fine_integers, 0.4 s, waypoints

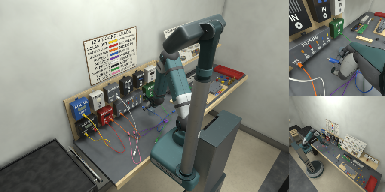R 523 -173 989, 50 36 -79, 31 -92 -23, 2, tips 17 35 106, 19 57 107, 6 46 63. Base. Camera -320 700 1951, 57 -59 -57, -72 -69 0
52263,-17303,98891,-26862,-3296,-8232,167,1727,3453,10643,1906,5687,10725,627,4553,6299,0,0,0

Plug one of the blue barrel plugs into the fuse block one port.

61131,-13421,91912,-25006,1235,-6943,50,1933,5008,9856,2153,4327,9869,632,4458,6293,-96,0,-3
